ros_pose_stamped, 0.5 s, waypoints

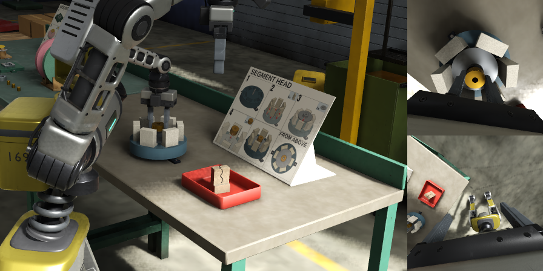R 341 18 485, 0 0 -100, 0 -100 0, 110. L 136 703 99, 0 0 -100, 98 -19 0, 41. Base. Camera 364 -1327 798, -4 94 -34, 100 5 4
right_pose: {position: {x: 0.3405, y: 0.0175, z: 0.4853}, orientation: {x: -1.000, y: 0.000, z: 0.000, w: 0.000}}
right_gripper: {position: 0.1100}
left_pose: {position: {x: 0.1356, y: 0.7029, z: 0.0989}, orientation: {x: 0.770, y: 0.638, z: 0.000, w: 0.000}}
left_gripper: {position: 0.0408}
base: {forward: 0.0000, left: 0.0000, turn_left: 0.000}

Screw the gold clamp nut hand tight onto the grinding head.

right_pose: {position: {x: 0.3405, y: 0.0177, z: 0.4853}, orientation: {x: -1.000, y: 0.000, z: 0.000, w: 0.000}}
left_pose: {position: {x: 0.1356, y: 0.7029, z: 0.0979}, orientation: {x: 0.987, y: 0.163, z: 0.000, w: 0.000}}
left_gripper: {position: 0.0304}
